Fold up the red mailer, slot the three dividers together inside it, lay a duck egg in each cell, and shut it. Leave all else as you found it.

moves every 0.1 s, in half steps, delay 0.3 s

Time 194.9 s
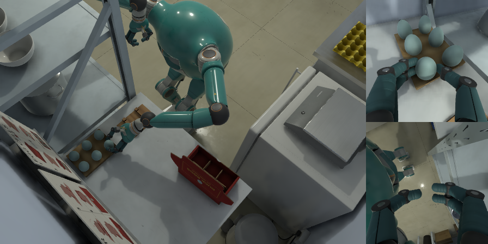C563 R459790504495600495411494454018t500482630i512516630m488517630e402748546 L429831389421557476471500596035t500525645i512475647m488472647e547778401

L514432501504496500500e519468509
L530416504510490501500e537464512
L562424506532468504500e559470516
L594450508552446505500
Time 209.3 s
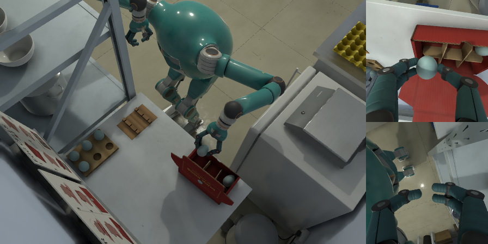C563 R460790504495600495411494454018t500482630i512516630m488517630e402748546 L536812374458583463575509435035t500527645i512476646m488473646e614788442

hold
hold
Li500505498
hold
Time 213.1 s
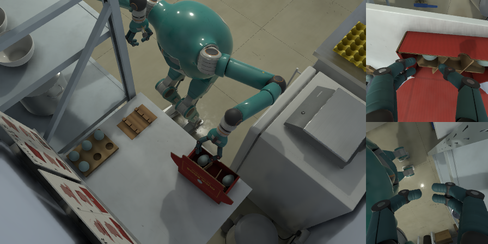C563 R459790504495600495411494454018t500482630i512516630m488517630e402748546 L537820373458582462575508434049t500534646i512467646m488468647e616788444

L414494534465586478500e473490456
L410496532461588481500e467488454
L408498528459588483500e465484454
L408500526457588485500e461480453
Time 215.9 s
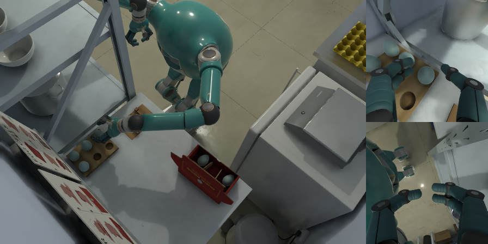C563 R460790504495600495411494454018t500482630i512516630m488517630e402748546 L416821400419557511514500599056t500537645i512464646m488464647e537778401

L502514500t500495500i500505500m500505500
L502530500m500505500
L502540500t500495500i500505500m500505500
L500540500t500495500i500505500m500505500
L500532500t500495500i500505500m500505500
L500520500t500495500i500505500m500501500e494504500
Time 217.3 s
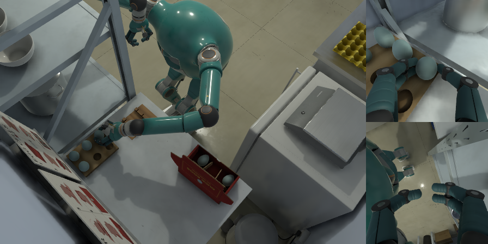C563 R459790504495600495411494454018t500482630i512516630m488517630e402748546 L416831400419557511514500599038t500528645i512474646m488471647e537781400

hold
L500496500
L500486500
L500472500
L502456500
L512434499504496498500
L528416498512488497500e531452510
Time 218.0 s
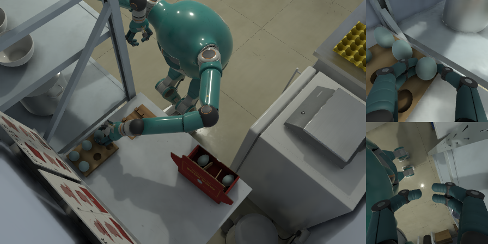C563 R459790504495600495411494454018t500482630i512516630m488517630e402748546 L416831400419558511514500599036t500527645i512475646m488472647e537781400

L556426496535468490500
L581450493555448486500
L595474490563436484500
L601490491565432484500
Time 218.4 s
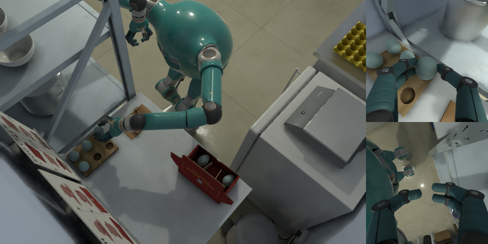C563 R459790504495600495411494454018t500482630i512516630m488517630e402748546 L419817400419558510510496599036t500527645i512475646m488472647e541775401

L603496491565432486500
L603498491563430488500
L601498491561428492500
L601496491561426494500
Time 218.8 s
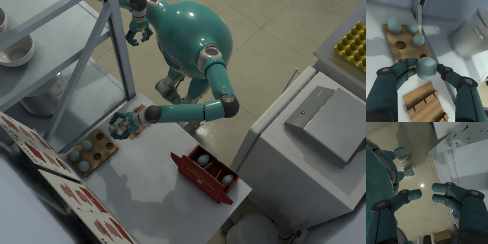C563 R460790504495600495411494454018t500482630i512516630m488517630e402748546 L439810398423564502465456583036t500527645i512475646m488472647e558768405

L601496491560426496500
L601498491558426498500
L601498489556424500500
L601498489554422502500e566538538
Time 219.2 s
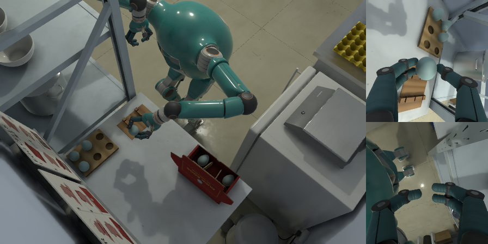C563 R459790504495600495411494454018t500482630i512516630m488517630e402748546 L462810396429570493431433527036t500527645i512475646m488472647e577771410

L601498485552420503500
L599498483550422505500
L599502481550420507500
L600500477548420509500e547532547
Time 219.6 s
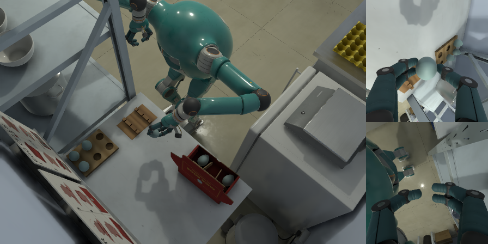C563 R459790504495600495411494454018t500482630i512516630m488517630e402748546 L484809393436575484435436458036t500527645i512475646m488472647e593778419

L598498470545418511500e541530545
L596496466543416515500e533524542
L593498460541416517500e529516540
L591498454539416517500e524510534
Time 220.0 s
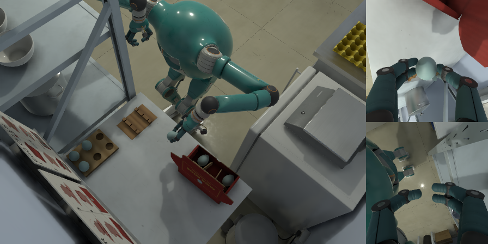C563 R459790504495600495411494454018t500482630i512516630m488517630e402748546 L506809389443579476479458412036t500527645i512475646m488472647e605785429

L588496450537416518500e520506529
L588498446533420520500e514500525
L592504436521446513500e511504519
L593510430510474507500e505502510
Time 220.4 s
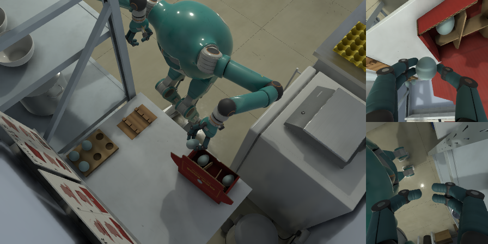C563 R460790504495600495411494454018t500482630i512516630m488517630e402748546 L527809380452581468541489409036t500527645i512475646m488472647e612790438

L560522442e500504500
L523532459500498500500
L501522480
hold
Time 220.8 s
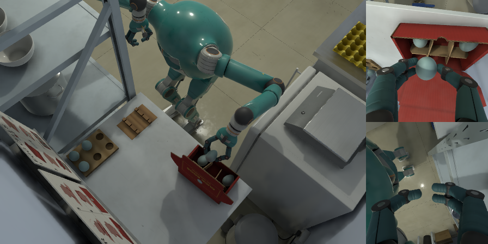C563 R459790504495600495411494454018t500482630i512516630m488517630e402748546 L547809366457582463574509434036t500527645i512475646m488472647e615790442

hold
hold
L498512502
L496526504
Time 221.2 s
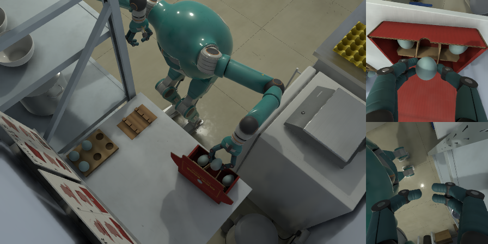C563 R459790504495600495411494454018t500482630i512516630m488517630e402748546 L550814361458583463575509434036t500527645i512475646m488472647e614791441

L498536504498498500500
L500538502
L500530500500500500500e504510506
L500522500e500510500
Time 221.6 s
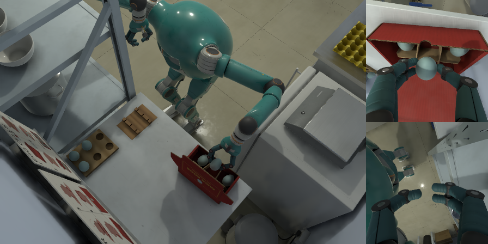C563 R459790504495600495411494454018t500482630i512516630m488517630e402748546 L549817361458583463575509434036t500527645i512475646m488472647e615791442

hold
hold
hold
hold
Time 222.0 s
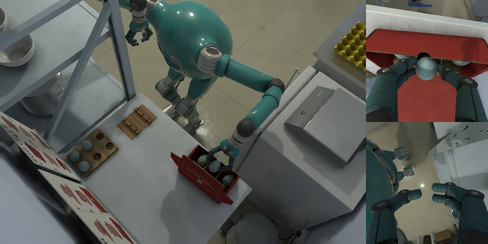C563 R459790504495600495411494454018t500482630i512516630m488517630e402748546 L549823361458582462575508435036t500527645i512475646m488472647e615793443

Lt500494498i500504499m500505499
Lt500499500i500501500m500501500
Lt500501500i500499500m500498500
Lt500502500i500497500m500497500
Lt500502500
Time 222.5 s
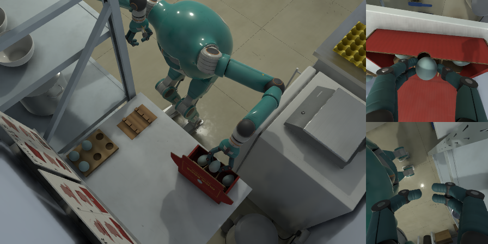C563 R459790504495600495411494454018t500482630i512516630m488517630e402748546 L549823361458582462575509435037t500527645i512475646m488472647e615793443

hold
Li500498501m500501500
Lm500501500
hold
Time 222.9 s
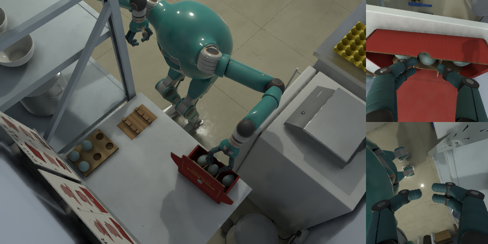C563 R459790504495600495411494454018t500482630i512516630m488517630e402748546 L549823361458582462575509435042t500530646i512473645m488469647e615793443

Li500498501
hold
L502494500t500507500i500490502m500494500
L502472502i500488502
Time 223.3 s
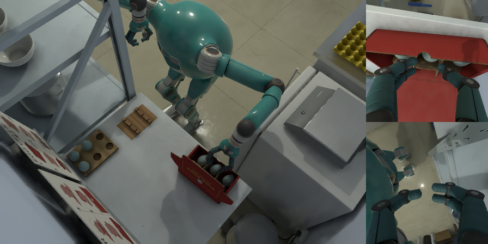C563 R459790504495600495411494454018t500482630i512516630m488517630e402748546 L549823361458582462575509435042t500530646i512473645m488470647e615793443

L491450517i500491501
L473436544i500498500e498492498
L442446562490520493500i500501499e496496494
L411470570475552484500e491496485
L389488571461576477500e487496477
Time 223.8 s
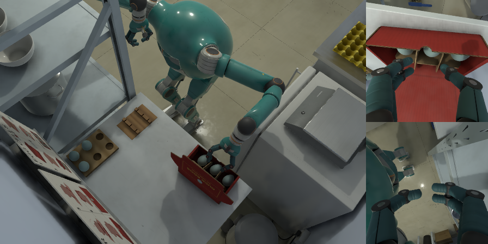C563 R459790504495600495411494454018t500482630i512516630m488517630e402748546 L549818363458582462575508435056t500536646i512463647m488465647e615791443

L381496568454586475500e480494467
L380496562452586475500e473484456
L376498554450584475500e462472445
L373500542447584476500e448464436
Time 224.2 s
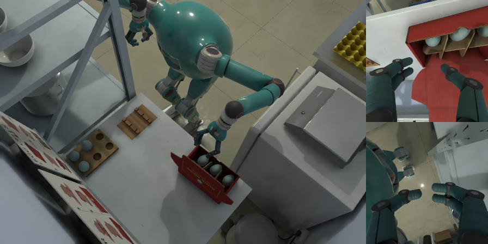C563 R459790504495600495411494454018t500482630i512516630m488517630e402748546 L531810377454581463550489414056t500537646i512464646m488464647e614790440

L370502529447582478500
L367500515443582478500
L366502497441580478500
L365502477439578480500
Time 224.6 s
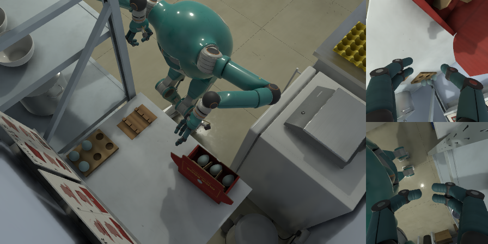C563 R459790504495600495411494454018t500482630i512516630m488517630e402748546 L504809389446576465486451414056t500537646i512464646m488464647e605785429

L370504461437576482500
L375506452435574482500
L375506448433574484500e390476463
L373506448431572483500e390478471
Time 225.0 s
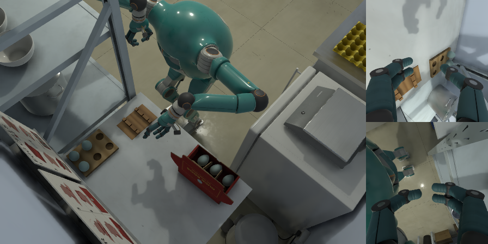C563 R459790504495600495411493454018t500482630i512516630m488517630e402748546 L474810390438572469437430466056t500537646i512464646m488464647e585773414

L377502448431568485500e389486479
L383504450433564486500
L389504451435558488500
L391504451437554490500
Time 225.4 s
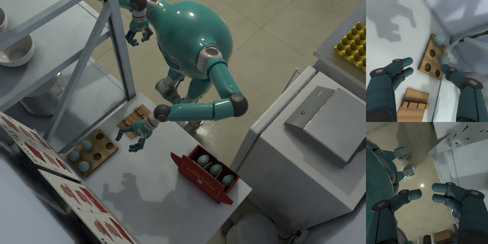C563 R460790504495600495411493454018t500482630i512516630m488517630e402748546 L447811380430566472429441539056t500537646i512464646m488464647e562768406

L387516448444546492500
L387528448454536495500
L422542463474520498500
L463546478
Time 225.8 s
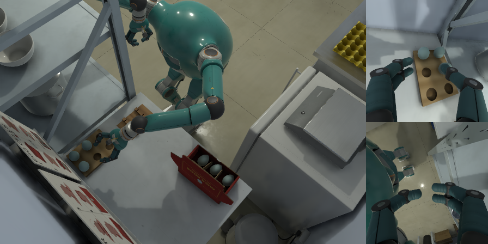C563 R459790504495600495411493454018t500482630i512516630m488517630e402748546 L421812371424561476455479587056t500537646i512464646m488464647e538770403

L491528487
hold
hold
hold
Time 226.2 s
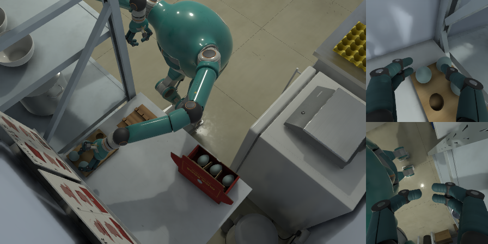C563 R459790504495600495411494454018t500482630i512516630m488517630e402748546 L404820364422558477472500596056t500537646i512464646m488464647e520780404

hold
hold
L502500498
hold
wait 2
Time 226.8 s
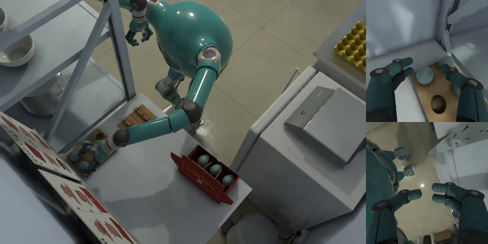C563 R459790504495600495411494454018t500482630i512516630m488517630e402748546 L404821363421557476471500596056t500537646i512464646m488464647e519781404

L500514498t500495500i500505500m500505500
L502530496
L502540496t500495500i500505500m500505500
L500540498t500495500i500505500m500505500e498510500
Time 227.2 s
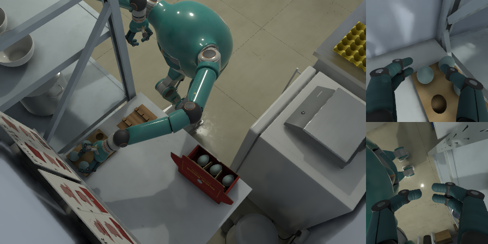C563 R459790504495600495411494454018t500482630i512516630m488517630e402748546 L404822363421557476471500596056t500537646i512464646m488464647e520781404

L500532500t500495500i500505500m500505500
L500520500t500494500i500505500m500506500
L500512500t500494500i500505500m500506500
Lt500499500i500505500m500501500
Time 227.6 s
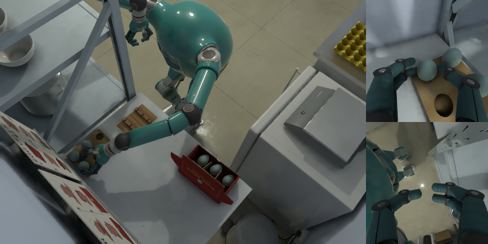C563 R459790504495600495411493454018t500482630i512516630m488517630e402748546 L404830362421557476471500596043t500530646i512470646m488470647e519784403

Li500505500
L500504500500500498500t500498499i500499500m500502499
Lt500493498i500502499m500506498
Lt500489497i500505498m500508498
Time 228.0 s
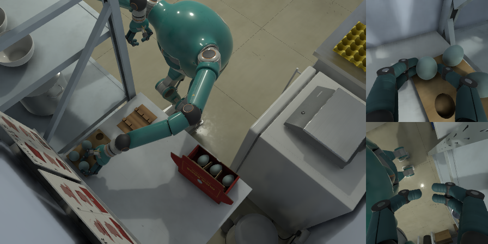C563 R460790504495600495411493454018t500482630i512516630m488517630e402748546 L404831362421557476471500596038t500528646i512475647m488472647e519785403

Lt500487497i500508498m500510498
Lm500510498
L500502498
L500496498m500511498
L500488500
L500472500
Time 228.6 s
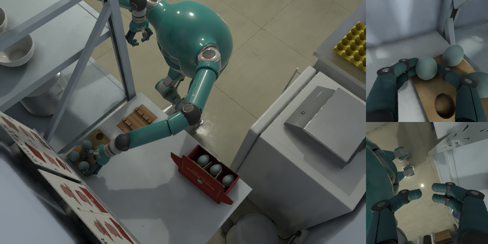C563 R459790504495600495411494454018t500482630i512516630m488517630e402748546 L404831363421557476471500596035t500526646i512476646m488473647e519785403

L502456500
L514430505
L529414512506494502500
L555428524526476504500e558428504
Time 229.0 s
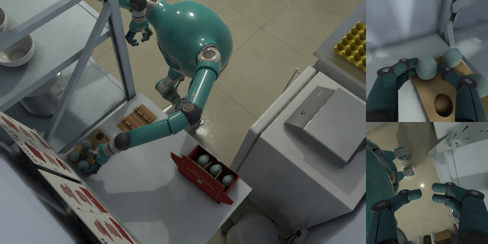C563 R459790504495600495411494454018t500482630i512516630m488517630e402748546 L404828362422558476471500596035t500526646i512476646m488473647e519784403

L578456531546460507500
L592476534553450510500
L598490537557446512500
L600496541559442512500
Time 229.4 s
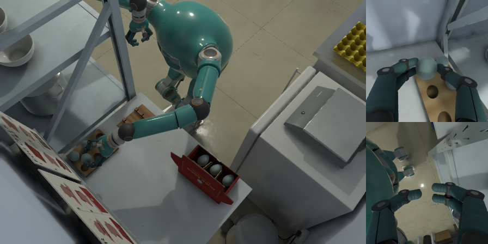C563 R459790504495600495411494454018t500482630i512516630m488517630e402748546 L413813366423559475460487591035t500526646i512476646m488473647e527773404

L603498543559440514500
L609498543559436514500
L615498544561432516500
L617498546561428518500
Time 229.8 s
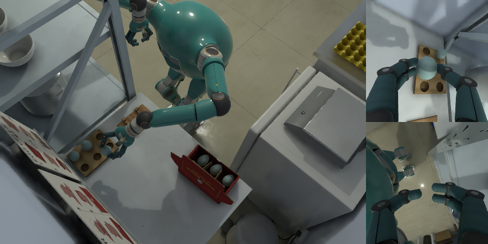C563 R459790504495600495411494454018t500482630i512516630m488517630e402748546 L434810374429564470432451554035t500526646i512476646m488473647e547765405

L619498548559426520500
L619496546557424522500
L622496540557424524500
L624498530555422524500
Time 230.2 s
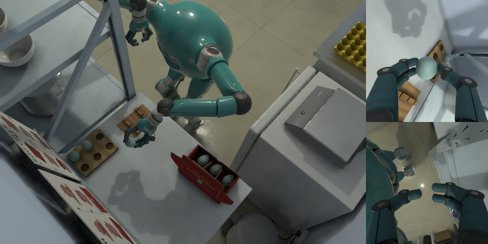C563 R459790504495600495411494454018t500482630i512516630m488517630e402748546 L460810384437570465429431490035t500526646i512476646m488473647e568767408

L627500512551422523500
L627500494548420525500
L626498476546420525500e572552559
L621500462544420527500e560540560
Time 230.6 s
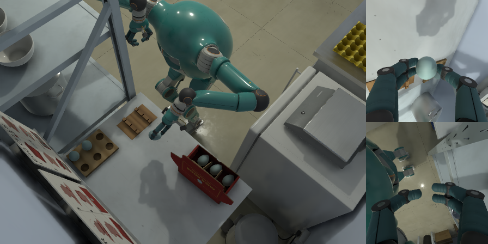C563 R459790504495600495411494454018t500482630i512516630m488517630e402748546 L486809391446574460465437430035t500526646i512476646m488473647e589775416

L612498441542418529500
L603498425540416529500
L592496414536416528500
L586496405534416530500e502496504
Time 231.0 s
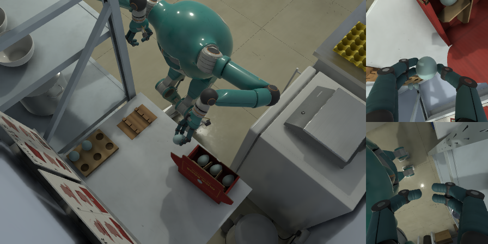C563 R460790504495600495411494454018t500482630i512516630m488517630e402748546 L513809385455578456526465410035t500526646i512476646m488473647e606786429

L583496401530418530500e496500494
L581498399524426528500e491496487
L575504397513456517500e487492483
L569514396504484504500e481490477
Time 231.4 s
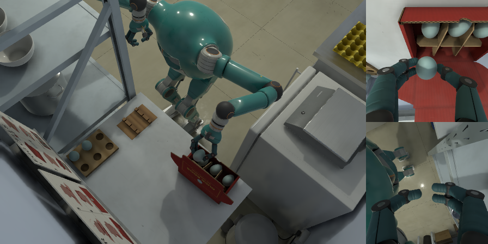C563 R459790504495600495411494454018t500482630i512516630m488517630e402748546 L533809366466582454579499439035t500526646i512476646m488473647e610786434

L541524419
L511530449
L498520476
hold
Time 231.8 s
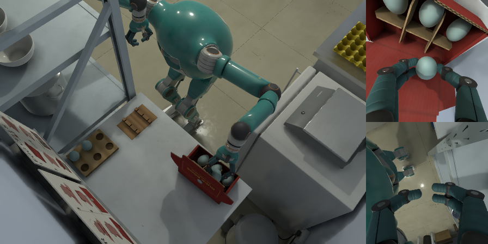C563 R460790504495600495411493454018t500482630i512516630m488517630e402748546 L549810344471583452593512465035t500526646i512476646m488473647e607785431

hold
hold
hold
hold
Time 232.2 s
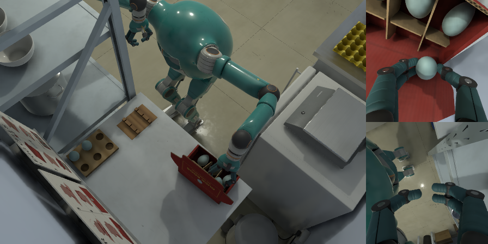C563 R459790504495600495411494454018t500482630i512516630m488517630e402748546 L549814339471583452593511464035t500526646i512476646m488473647e605784428

L498500502
hold
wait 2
L500516500
L500530500
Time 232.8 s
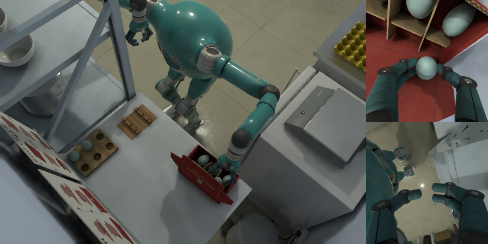C563 R459790504495600495411494454018t500482630i512516630m488517630e402748546 L549814340471583452593511464035t500526646i512476646m488473647e605784429

L500538500
L500538500
L500530500
L500522500
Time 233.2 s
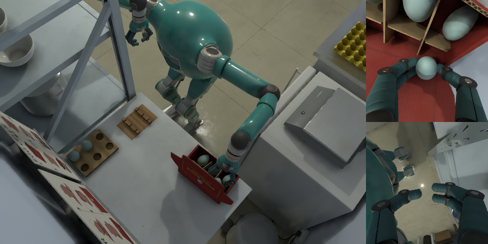C563 R459790504495600495411494454018t500482630i512516630m488517630e402748546 L549818340471583452593511464035t500526646i512476646m488473647e606784429

hold
L500504502
Le502506502
hold
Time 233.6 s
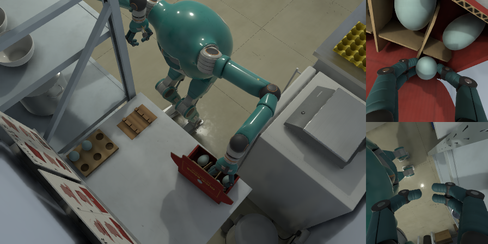C563 R459790504495600495411494454018t500482630i512516630m488517630e402748546 L549824340471583452592511464035t500526646i512476646m488473647e606784430

L500502498500500500500
Lt500491498i500506499m500508498
Lt500497499i500502499m500503499
Lt500501500i500499500m500499500
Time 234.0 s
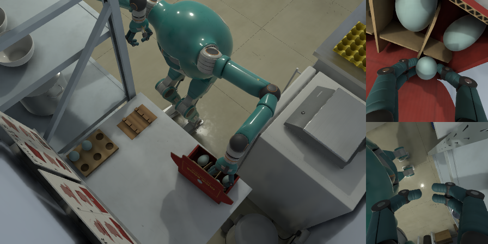C563 R459790504495600495411494454018t500482630i512516630m488517630e402748546 L548824340471582452592512464035t500526646i512476646m488473647e606785430

Lt500502500i500498500m500498500
Lt500502500i500497500m500497500
Lm500498500
Lm500499500
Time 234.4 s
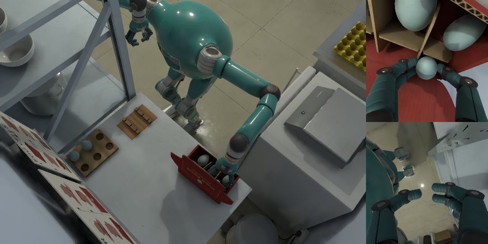C563 R459790504495600495411494454018t500482630i512516630m488517630e402748546 L548824340471582452592512464038t500528646i512475646m488472647e606785430

hold
Li500499501
hold
hold
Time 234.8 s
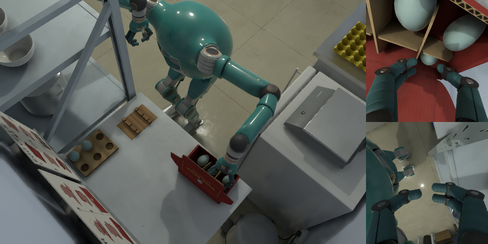C563 R459790504495600495411494454018t500482630i512516630m488517630e402748546 L548824340471583452592512464041t500529646i512473646m488470647e606785430

L502480502t500508500i500490501m500493500
L501456508i500488501m500494500
L494440536i500492500e507506509
L478436565498506498500i500498500
L456454583491536487500
L438480592483566477500e511510515
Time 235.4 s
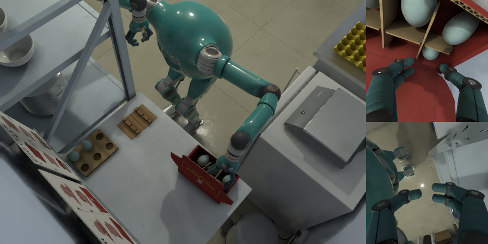C563 R459790504495600495411494454018t500482630i512516630m488517630e402748546 L548818341471583452592511464054t500536646i512464647m488465647e606784430

L426494595478584470500e509514511
L424496593474592470500e504510504
L424498591472592474500e500508500
L422498589470592476500e496506494
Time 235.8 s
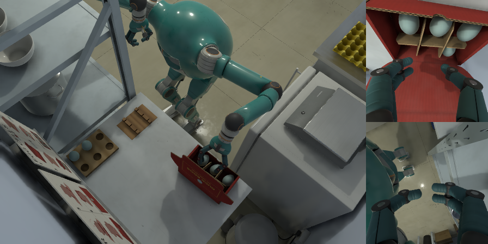C563 R459790504495600495411494454018t500482630i512516630m488517630e402748546 L538810360465582455576497435056t500537646i512464647m488464647e610787434

L415498581465592478500e489500483
L405498572463592480500e478486470
L396500555461592483500e465480458
L389500541457592485500e453472449
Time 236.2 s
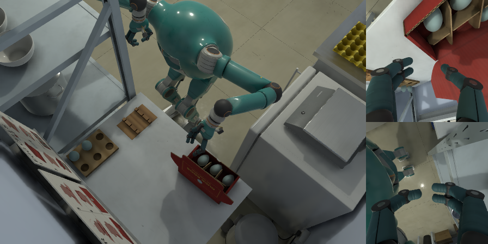C563 R460790504495600495411493454018t500482630i512516630m488517630e402748546 L521809380453581465515468406056t500537646i512464647m488464647e610788434

L386500527455588489500
L383500518452588491500
L381504508448586495500
L382504500446586496500
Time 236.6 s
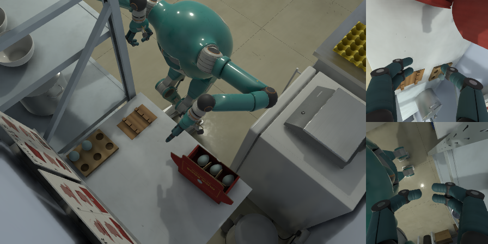C563 R459790504495600495411493454018t500482630i512516630m488517630e402748546 L497809391443579476451444433056t500537646i512464647m488464647e602784425

L382504492444584498500
L383506488444582502500
L383506488441580506500
L385504486441578508500e402480471
